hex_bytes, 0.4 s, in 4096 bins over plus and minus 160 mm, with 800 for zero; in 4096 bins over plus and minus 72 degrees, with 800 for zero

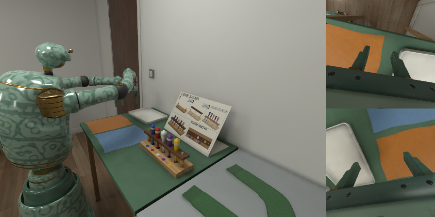R -246 346 1143, -3 100 -1, -79 -3 -61, 100. L -376 423 1318, -3 100 -2, 80 3 59, 49. Base. Camera 520, 1 32 95, 100 -2 0

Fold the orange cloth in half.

8187D9AFF80080181077C7F08168877F280580D8D8800800800
